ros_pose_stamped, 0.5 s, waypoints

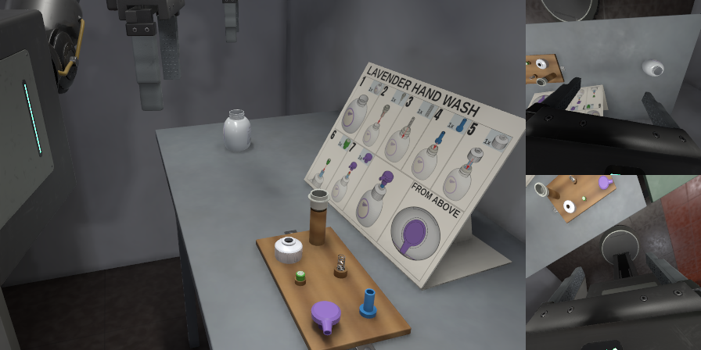R 318 16 364, 0 0 -100, 0 -100 0, 110. L 371 513 339, 0 0 -100, 0 100 0, 110. Base. Camera 423 -498 500, 1 90 -44, 100 -1 -1
right_pose: {position: {x: 0.3175, y: 0.0163, z: 0.3643}, orientation: {x: -1.000, y: 0.000, z: 0.001, w: 0.001}}
right_gripper: {position: 0.1100}
left_pose: {position: {x: 0.3708, y: 0.5130, z: 0.3388}, orientation: {x: 0.000, y: -1.000, z: -0.001, w: 0.001}}
left_gripper: {position: 0.1100}
base: {forward: 0.0000, left: 0.0000, turn_left: 0.000}

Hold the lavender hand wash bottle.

right_pose: {position: {x: 0.3164, y: 0.0182, z: 0.3651}, orientation: {x: -1.000, y: 0.000, z: 0.000, w: 0.000}}
left_pose: {position: {x: 0.3684, y: 0.5150, z: 0.3388}, orientation: {x: 0.000, y: -1.000, z: 0.000, w: 0.000}}
base: {forward: -0.0177, left: -0.0018, turn_left: 0.206}
